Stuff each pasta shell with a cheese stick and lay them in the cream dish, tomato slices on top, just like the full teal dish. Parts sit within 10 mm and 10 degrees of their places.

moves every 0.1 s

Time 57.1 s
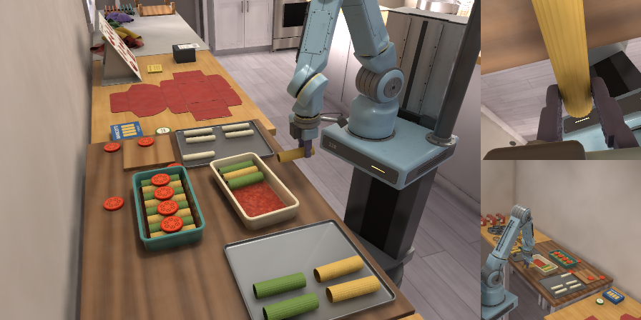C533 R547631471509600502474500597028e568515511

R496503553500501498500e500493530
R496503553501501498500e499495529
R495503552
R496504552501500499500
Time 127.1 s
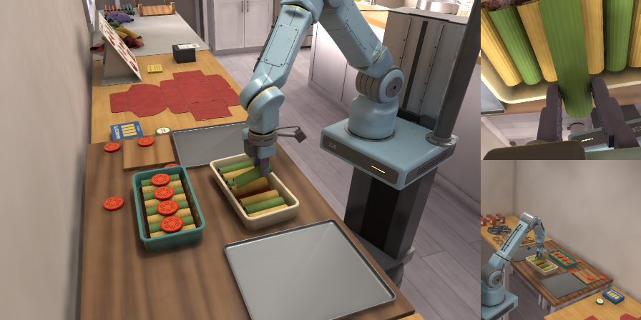C533 R517629444506600503460500592028e552530497

R500507500499500499500
R499515500
R499521499
R500522499
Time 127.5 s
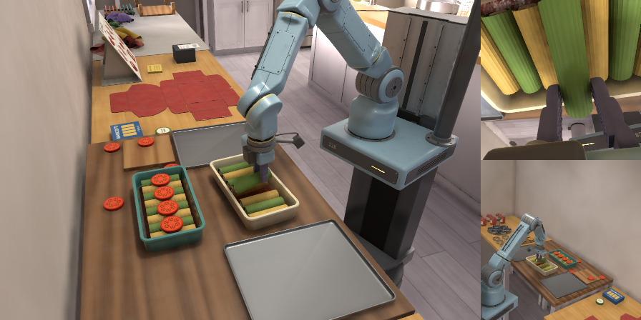C533 R517635443507600502460501592028e550533496

R500518500
R500513501
hold
R500501500500500500504
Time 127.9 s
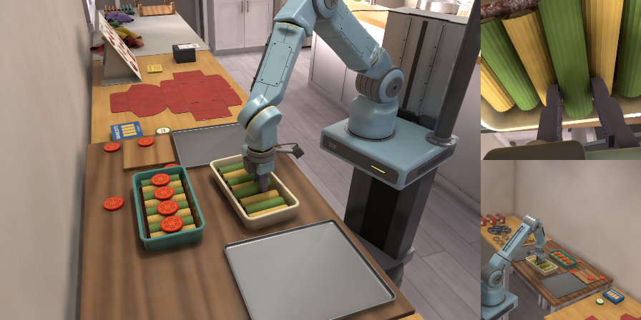C533 R517640444506600502460501592028e548536494

R500500500
hold
hold
hold
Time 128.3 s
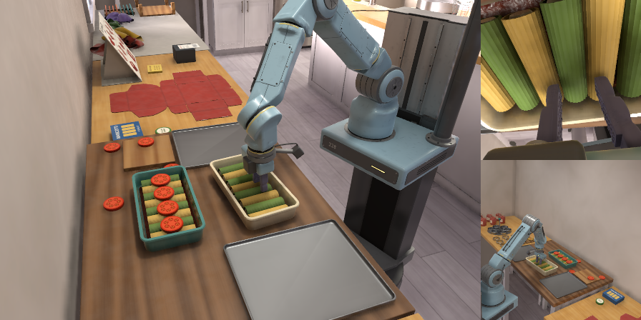C533 R517640444506600502460501592032e548536494

hold
R500493499
R499484499
R499473500
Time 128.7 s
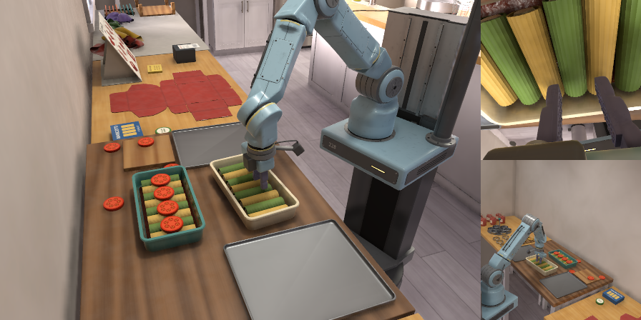C533 R517637443506600502460501592032e549535495

R496467502500501500530
R483471511500505501500
R469481521500508503500
R460493528500510504500
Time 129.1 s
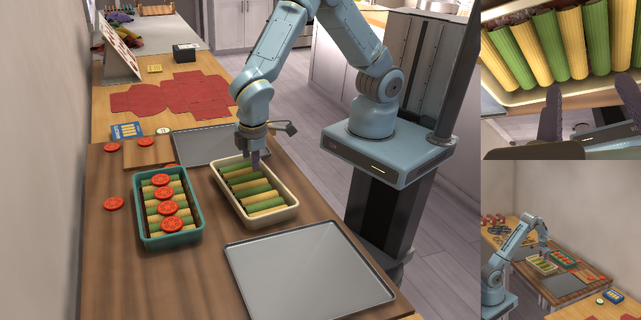C533 R511626447505600502465500594051e551530500

R458501531500511504500e485506514
R455505531500512504500e483509514
R455506531500512504500e484511511
R456506532501512504500e484512510
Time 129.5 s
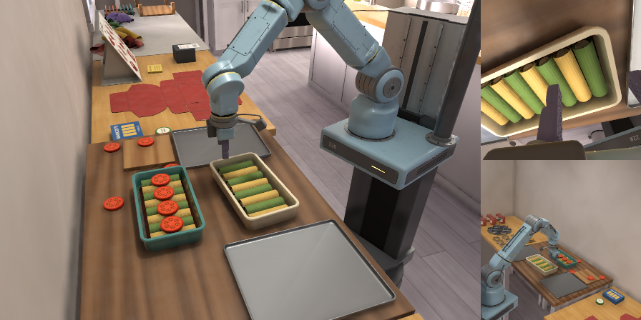C533 R490626462499600501484498599062e545533505

R456505532501512504500e483513510
R456505531500512504500
R456505530500511505500
R456505532500511505500
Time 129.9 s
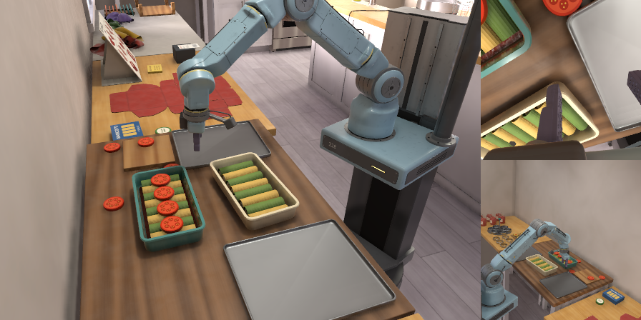C533 R470628476493600503502497600062e537540510

R456505532500512504500
R456505531500512504500
R456505531500512505500
R456505532500511505500
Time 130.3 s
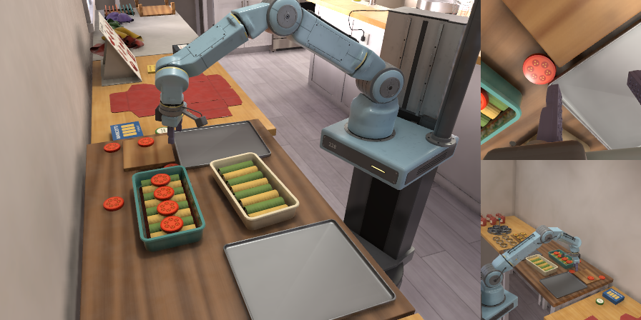C533 R451631490487599505520498598062e529550513

R456505532501511504500
R459505529501511504500
R461504527500510504500
R470503522500508503500
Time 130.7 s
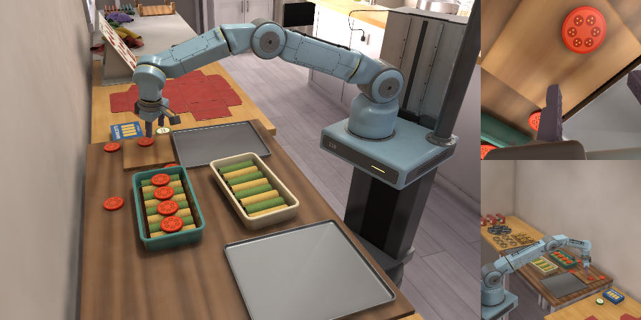C533 R432632503483598508536499593062e520567516

R479503514500506502500
R489501506500503502500
R496500502
hold
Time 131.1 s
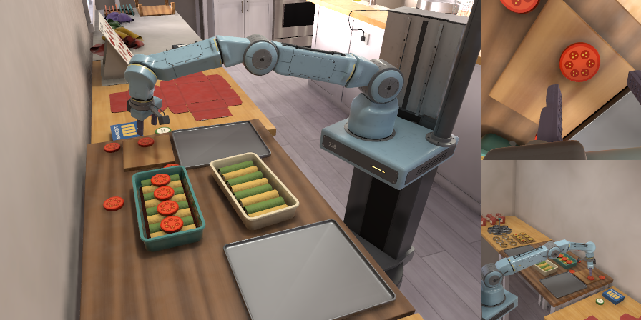C533 R427633507481598509541500591062e516576517

hold
R499504499500498500500
R499506499500495500500
R499510499500492500500
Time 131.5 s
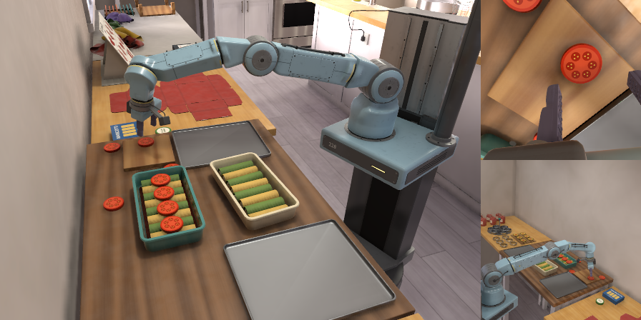C533 R426634507481598508539500592062e516577517

R498512499500491500500
R498516499500491500500
R498518499500493500500
R498517500500495500500
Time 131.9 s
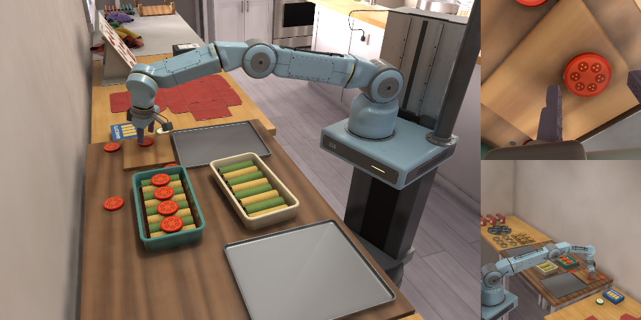C533 R426641507480598506525500597062e515580518

R498514500
R499508500
hold
hold
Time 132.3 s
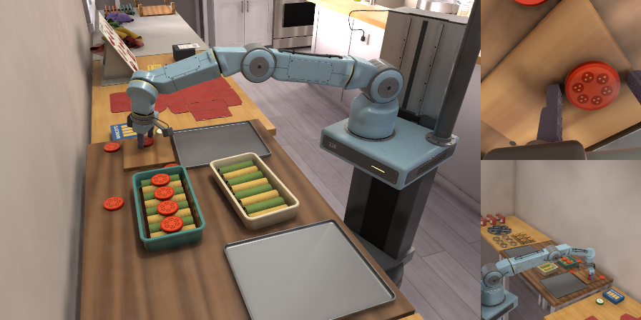C533 R425645507480598505523500597062e515583518

R500500500500500500490
hold
hold
hold
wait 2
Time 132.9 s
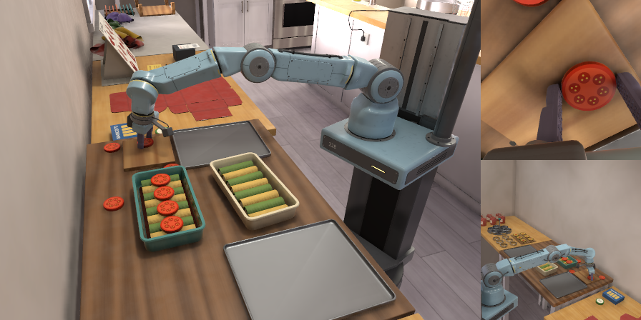C533 R425645507480598505523500597052e515583518

R500500500500500500497
hold
hold
hold
hold
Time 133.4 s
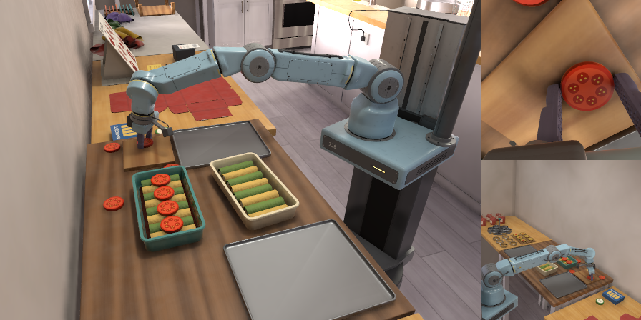C533 R425645507480598505523500597050e515583518

hold
R501491500
R504482500
R513474499500501500500
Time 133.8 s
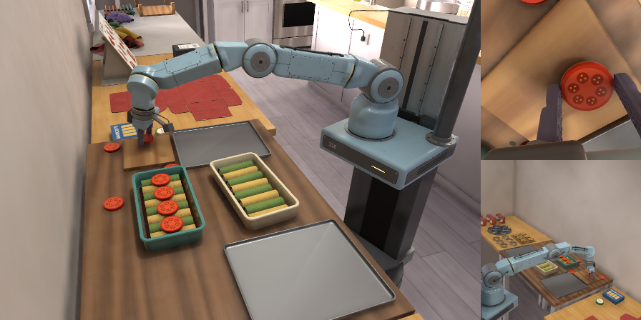C533 R426640507480598505524500597050e516579519

R522472497500502500500
R531477490500504500500e520446502
R538488481500506500500
R541496475500507500500
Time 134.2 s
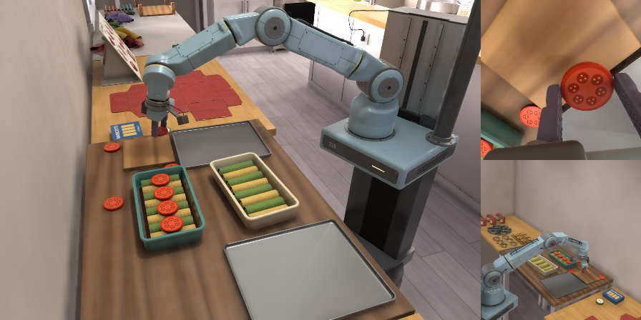C533 R441632501480598506531500595050e524557518

R545497472500508500500
R546497472500509500500
R546498471500509499500
R545499471500508499500
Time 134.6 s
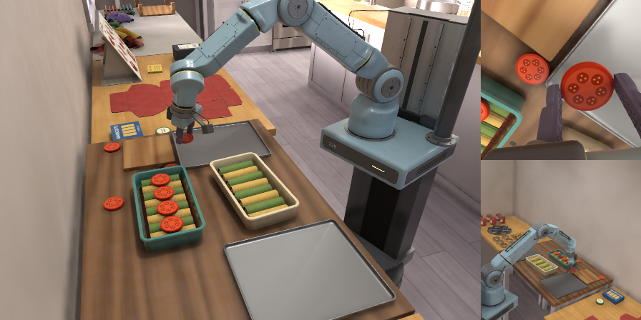C533 R461631488481598509543500590050e536542510

R545499472500508500500
R546498471501509500500
R546497471501509499500
R545498471500508499500
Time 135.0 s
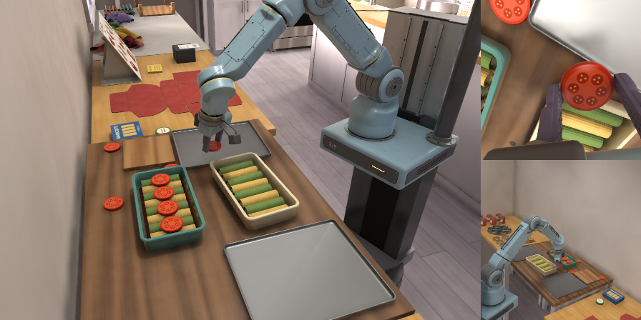C533 R479630476482598511553500585050e548533500

R543498474500508500500e524488485
R538499476500507500500e521490487
R527499483500505500500
R515499490500503499500
